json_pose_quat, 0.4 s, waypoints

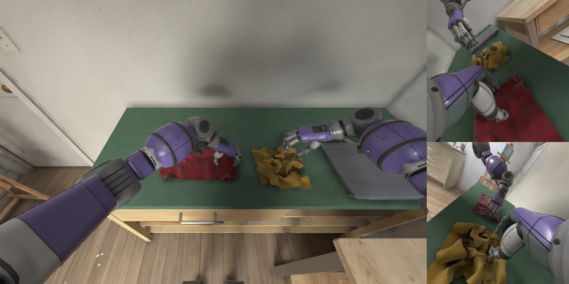R 467 -305 236, 6 25 -97, 21 94 26, 36, tips 15 21 124, 21 72 125, 4 72 125, -13 73 122. L 464 -53 157, 0 0 -100, -2 100 0, 57, tips 15 -11 125, 21 -83 126, 4 -83 125, -13 -83 122. Base. Head 0 49. Camera 89 0 718, 66 0 -75, 0 -100 0
{"right": {"position": [0.467, -0.305, 0.236], "rotation": [0.015, 0.106, 0.986, 0.128], "gripper": 0.036, "thumb": [0.015, 0.021, 0.124], "index": [0.021, 0.072, 0.125], "middle": [0.004, 0.072, 0.125], "ring": [-0.013, 0.073, 0.122]}, "left": {"position": [0.464, -0.053, 0.157], "rotation": [0.001, 0.009, -1.000, 0.000], "gripper": 0.057, "thumb": [0.015, -0.011, 0.125], "index": [0.021, -0.083, 0.126], "middle": [0.004, -0.083, 0.125], "ring": [-0.013, -0.083, 0.122]}, "base": [0.000, 0.000, 0.000], "head": [0.001, 0.851]}

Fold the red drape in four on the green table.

{"right": {"rotation": [0.016, 0.106, 0.986, 0.126], "middle": [0.004, 0.071, 0.125], "ring": [-0.013, 0.071, 0.121]}, "left": {"position": [0.464, -0.053, 0.150], "gripper": 0.058}}
